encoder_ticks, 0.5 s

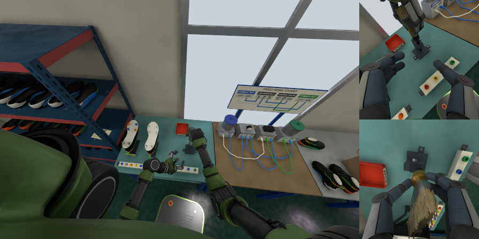R joints -31 14 80 -6 -55 -170, 548 54 176, 0 0 -100, -92 -40 0, 24, tips 0 -22 144, 12 21 146, -12 19 146. L joints 0 -32 117 49 -72 19, 390 103 211, 77 -28 -57, -52 -79 -32, 59, tips 0 39 146, 12 -37 146, -12 -37 146. Torso joints 825. Base. Camera 104 22 1023, 59 17 -79, 27 -96 0
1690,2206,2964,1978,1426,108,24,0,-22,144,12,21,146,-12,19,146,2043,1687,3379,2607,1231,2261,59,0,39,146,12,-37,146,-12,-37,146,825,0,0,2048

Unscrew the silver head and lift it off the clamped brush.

1671,2213,2957,1858,1392,300,38,0,-29,145,12,29,147,-12,28,146,2044,1688,3379,2607,1231,2261,60,0,40,145,12,-38,146,-12,-38,146,825,0,0,2048
